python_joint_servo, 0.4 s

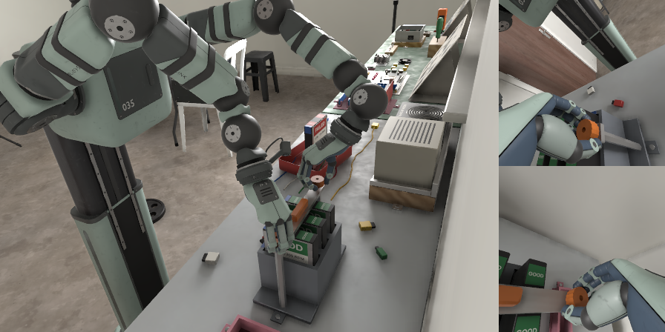R joints 123 -6 37 104 59 2 49, 510 -112 185, -1 0 -100, 78 -62 0, 24, tips 13 21 105, 18 57 106, 3 58 106, -11 51 102. L joints 107 4 19 59 -22 -77 -118, 511 89 186, -1 -1 -100, 82 57 -1, 23, tips 13 -22 104, 18 -58 106, 3 -57 105, -10 -51 102. Torso joints 817. Base. Camera 758 -570 650, -46 73 -51, 87 48 -11
right.servo_j([2.155, -0.100, 0.650, 1.815, 1.021, 0.043, 0.847])
right.gripper.move(0.024)
right.move_thumb(0.013, 0.021, 0.105)
right.move_index(0.018, 0.057, 0.106)
right.move_middle(0.003, 0.058, 0.106)
right.move_ring(-0.011, 0.051, 0.102)
left.servo_j([1.875, 0.072, 0.333, 1.035, -0.384, -1.351, -2.058])
left.gripper.move(0.023)
left.move_thumb(0.013, -0.022, 0.104)
left.move_index(0.018, -0.058, 0.106)
left.move_middle(0.003, -0.057, 0.105)
left.move_ring(-0.010, -0.051, 0.102)
torso.move(0.817)
base.move(0.000, 0.000, 0.000)

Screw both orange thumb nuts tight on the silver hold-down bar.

right.servo_j([2.228, 0.082, 0.551, 1.994, 0.657, 0.326, 0.262])
right.gripper.move(0.029)
right.move_thumb(0.013, 0.018, 0.104)
right.move_index(0.018, 0.061, 0.106)
right.move_middle(0.003, 0.062, 0.106)
right.move_ring(-0.011, 0.055, 0.102)
left.servo_j([1.991, 0.235, 0.394, 1.348, -0.238, -0.933, -1.781])
left.gripper.move(0.028)
left.move_thumb(0.013, -0.018, 0.104)
left.move_index(0.018, -0.061, 0.106)
left.move_middle(0.003, -0.061, 0.105)
left.move_ring(-0.010, -0.056, 0.102)
